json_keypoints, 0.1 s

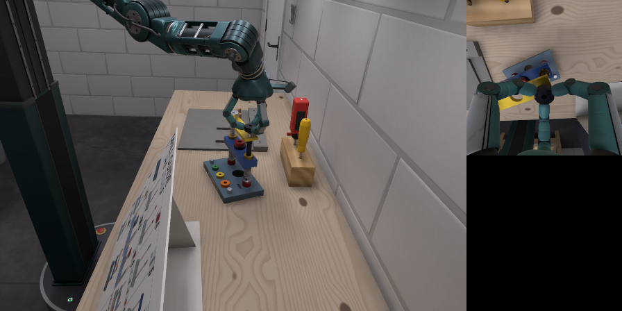R 589 -276 195, 0 0 -100, -57 -82 0, 26, tips 0 -22 136, 19 11 136, -18 10 136. Base. Camera 500 -1008 547, 6 86 -51, 100 -4 4
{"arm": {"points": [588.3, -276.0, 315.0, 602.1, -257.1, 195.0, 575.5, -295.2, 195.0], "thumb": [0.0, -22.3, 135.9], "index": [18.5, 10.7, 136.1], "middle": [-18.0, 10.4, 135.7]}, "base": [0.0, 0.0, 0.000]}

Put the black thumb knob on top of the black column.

{"arm": {"points": [588.3, -276.2, 308.9, 597.9, -263.4, 188.9, 579.8, -289.2, 188.9], "thumb": [0.0, -20.0, 134.3], "index": [14.5, 5.7, 133.0], "middle": [-13.5, 6.4, 132.7]}, "base": [-0.2, 0.0, 0.000]}
